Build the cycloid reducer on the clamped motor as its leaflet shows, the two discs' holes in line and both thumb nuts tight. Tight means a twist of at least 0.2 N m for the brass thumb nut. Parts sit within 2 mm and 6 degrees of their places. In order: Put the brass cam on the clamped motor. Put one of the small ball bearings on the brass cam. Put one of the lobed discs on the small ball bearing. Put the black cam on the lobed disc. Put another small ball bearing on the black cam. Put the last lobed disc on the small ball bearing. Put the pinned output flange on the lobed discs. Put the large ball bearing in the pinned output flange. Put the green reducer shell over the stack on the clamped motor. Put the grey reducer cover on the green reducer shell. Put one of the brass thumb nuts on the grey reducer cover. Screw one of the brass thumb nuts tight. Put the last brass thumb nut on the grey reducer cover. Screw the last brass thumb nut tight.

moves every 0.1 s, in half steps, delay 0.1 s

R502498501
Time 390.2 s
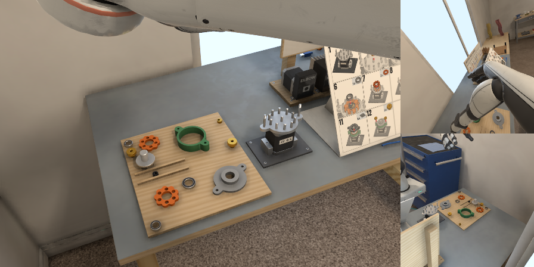C542 R482549380459556572587502549136t521485675i530648677m506649678r482650673l460647646e578533282

Ri499500500m500497500
Ri497500500m500473498r500485502l500497502
Ri494500500m501438479r501441491l502469509
Ri493500499m502424446r502417458l509424494
Rm503446440r503431425l510415454
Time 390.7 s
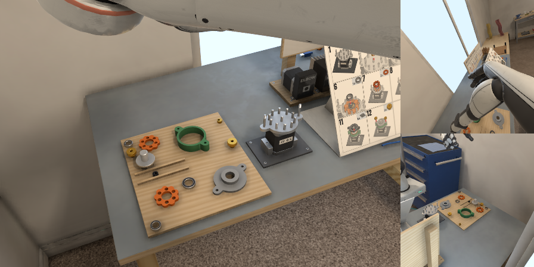C542 R482549380459556572587502548118t521484675i525648677m506599665r483606670l462625654e578533282

Rm502478458r502470436l506447436
Rm501496484l501488453
Rm500499491r501500492l500502479
Ri500501500m500500494r501500497l501501493
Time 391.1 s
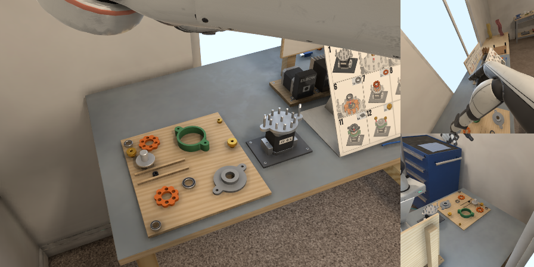C542 R482549380459556572587502548097t521484675i522643678m509562611r485557596l469555591e578533282

R503500503498500499500t500506501i500496500l501500495
R506502507496500498500t500511501i500490500l501500498
R509504515493498497500t500513501i500488500
R511506524490498493500t500513500i500489500
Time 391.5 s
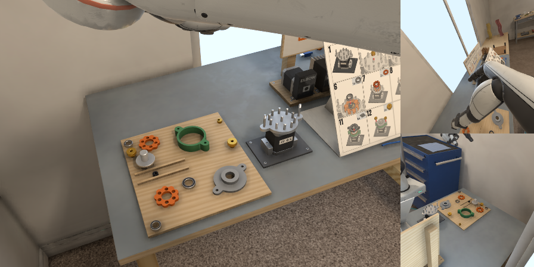C542 R483549381459558571587502549084t522493676i522635678m509562606r486557594l470555585e577533282

R513512536484498491500t500512500i500488500
R515518546481496488500t500512500i500488500
R519524556478496486500t500513500i500489500
R524532565472496484500t500512500i500488494
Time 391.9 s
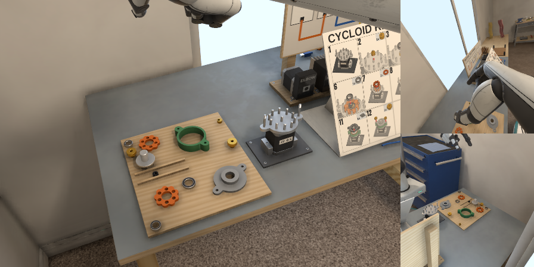C542 R485553389463569562586501551061t522509677i522620678m509562606r486557594l470555585e574533283

R525540569471496481500t500510499i500488488
R525546569471496481500t500509493i501488480
R525554569472496479500t500510486i501490485
R523558569474496480500t500507486i501491492
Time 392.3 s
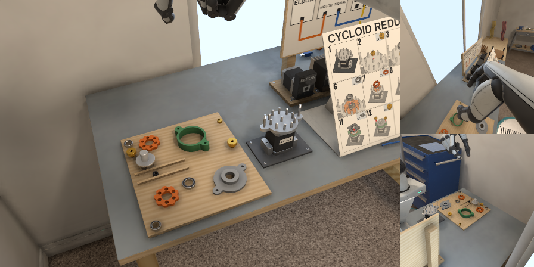C542 R491565404473587540584501554034t522525669i523600658m509562606r486557594l470555585e562534293

R523568569474496480500i501497498
R520574565475496483500t501505491i500497499
R520584561477496483500t501506493
R519586556479496482500t501503499i500499500
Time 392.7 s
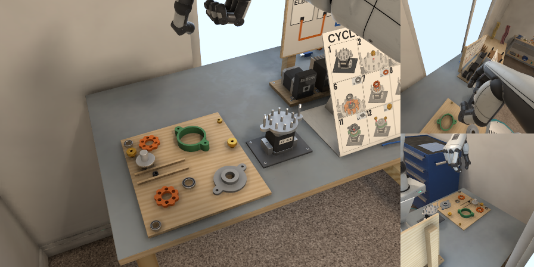C542 R495580416483596523583501556026t522532657i524596656m509562606r486557594l470555585e553538304

R516590548482496486500t500504502i501493498m500500498r500501498l500500498
R514592543484498487500t500500499i500499500m500500499r499500500l500500499
R513594536488498488500t501502497m500500501
R511596531491498492500m500500501r500500501l500500501
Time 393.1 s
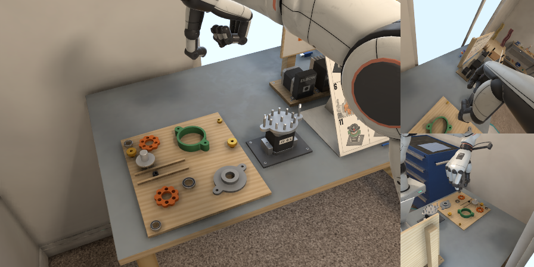C542 R499600426494600508581500558021t523535656i524593656m509562604r486557593l470555584e546544317

R508594523492498494500t501503499i500499500
R506596518493498495500t501509497i501491497m500500497r500501497l501501498
R503584512497498497500t500502500i500501500m500501500r499500500l501500500
R504574506499500497500i500503501m500500501r500500501
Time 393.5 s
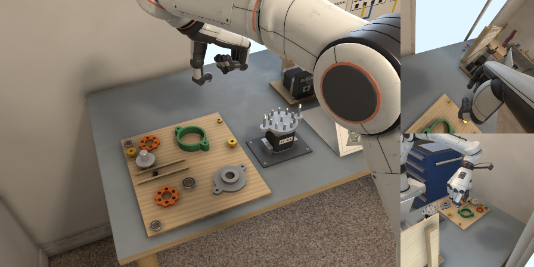C542 R501622431499600500580500559013t524541653i525590655m509561604r486558592l470556583e542550324

R503560503
R502548501
R500536500
R501526498
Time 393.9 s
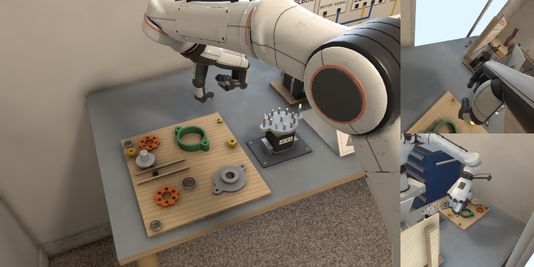C542 R501635432500600500581500559018t524538654i524595657m509562605r486557594l470555585e540552327

R501512498
hold
hold
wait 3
R503498499
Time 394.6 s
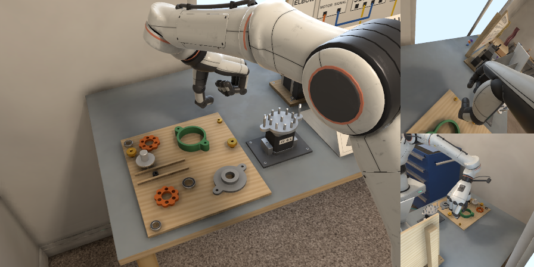C542 R501637432500600500581500559018t524538654i524595657m509562605r486557594l470555585e540552327

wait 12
R503496499
hold
hold
hold
R501500498
R501510498e499512502
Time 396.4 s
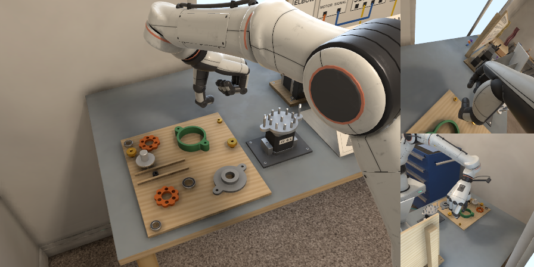C542 R501637432500600500581500559018t524538654i524595657m509562605r486557594l470555585e540552327

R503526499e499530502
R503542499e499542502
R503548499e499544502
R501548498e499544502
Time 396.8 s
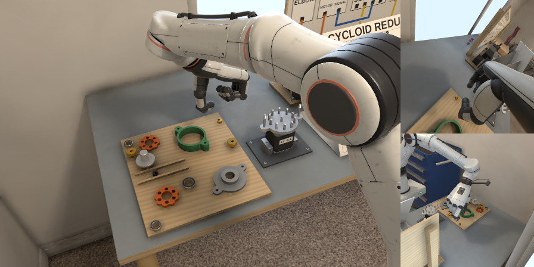C542 R501643432500600500581500559018t524538654i524595657m509562605r486557594l470555585e540557327

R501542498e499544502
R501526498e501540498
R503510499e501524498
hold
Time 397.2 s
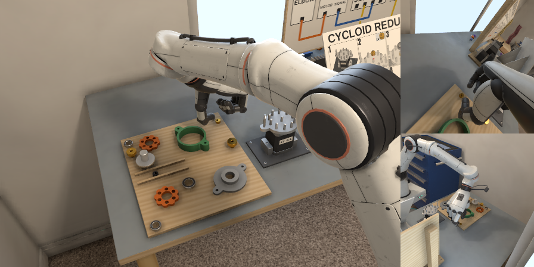C542 R501653431500600501581500559018t524538654i524595657m509562605r486557594l470555585e540568327

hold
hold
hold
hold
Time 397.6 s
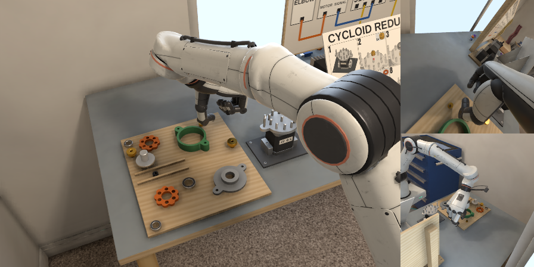C542 R501652432500600500581500559018t524538654i524595657m509562605r486557594l470555585e540568327

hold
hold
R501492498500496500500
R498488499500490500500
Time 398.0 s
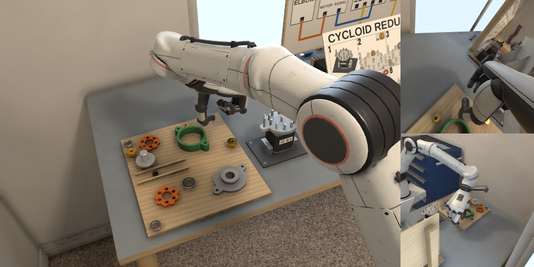C542 R501652432500600500581500559018t524538654i524595657m509562605r486557594l470555585e540568327

R494484498500482500500
R492486499500472500500
R488486497500462500500
R486488496500454500500
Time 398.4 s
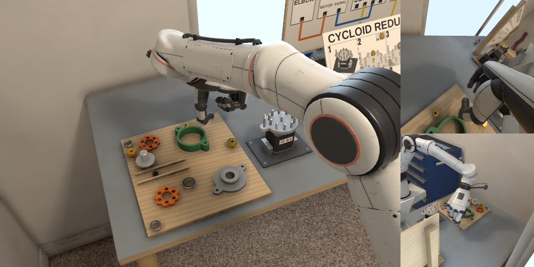C542 R500650431500600500572500570018t524538654i524595657m509562605r486557594l470555585e542565324

R484490497500444500500
R481492498501438503500
R481494498501436503500
R482494497501436503500
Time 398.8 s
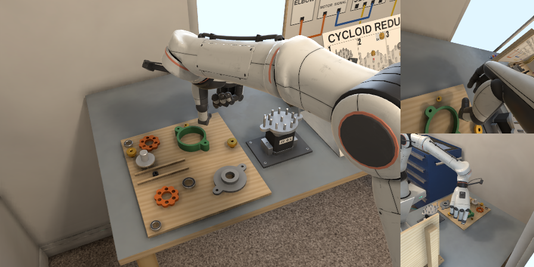C542 R496648431501600499538500592019t524538654i524595657m509562605r486557594l470555585e548560318

R482496497501436503500
R481498498501438503500
R483500499501440503500
R485502500501446503500
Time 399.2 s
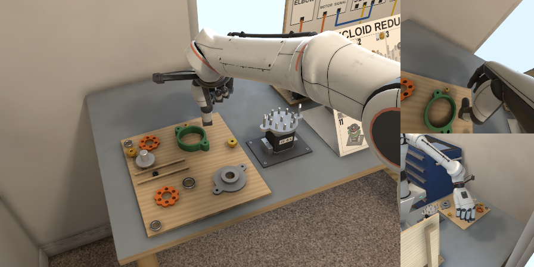C542 R491648431502600500485501599019t524538654i524595657m509562605r486557594l470555585e554556315

R487504499501452503500
R489506500500456504500
R492508499500464504500
R494508499499472502500
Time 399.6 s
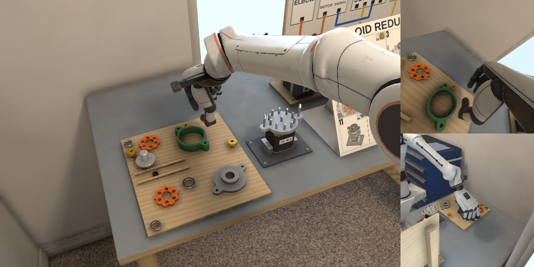C542 R488649431501600500454500589019t524538654i524595657m509562605r486557594l470555585e555557316

R496510498499482502500
R498510499498490504500
R500506500499496502500
hold
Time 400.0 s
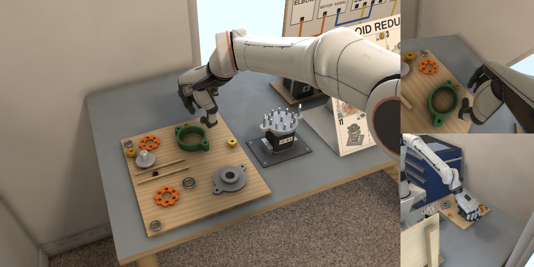C542 R487652431501600500441500581019t524538654i524595657m509562605r486557594l470555585e556558318

R501498498
hold
R501498498
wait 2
R501494498500504500500
R499492497499510502500
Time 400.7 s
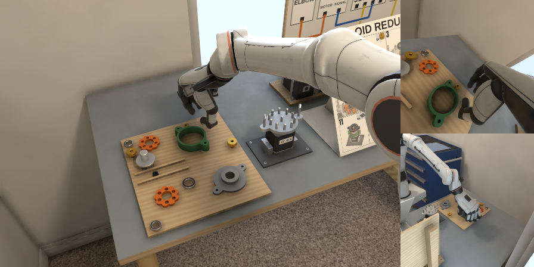C542 R487652431500600500441500581019t524538654i524595657m509562605r486557594l470555585e556558319

R497490497499520502500
R497492497500530500500
R495492496501536498500
R495492496501540498500
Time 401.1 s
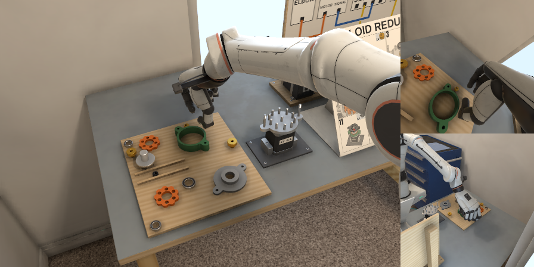C542 R486651430500600499456501590019t524538654i524595657m509562605r486557594l470555585e555557317

R493494497502548501500
R491494496502554501500
R491496496501558498500
R493496497501562498500
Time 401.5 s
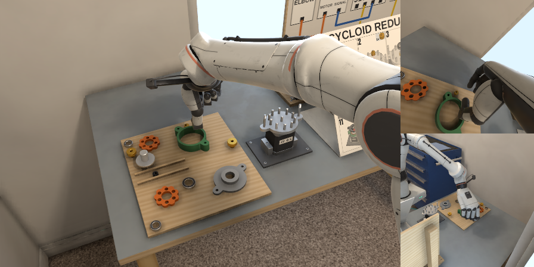C542 R484650430499600500498500600019t524538654i524595657m509562605r486557594l470555585e550558316

R493498497501566498500
R491498496499568497500
R491500496499570497500
R491502496499568497500
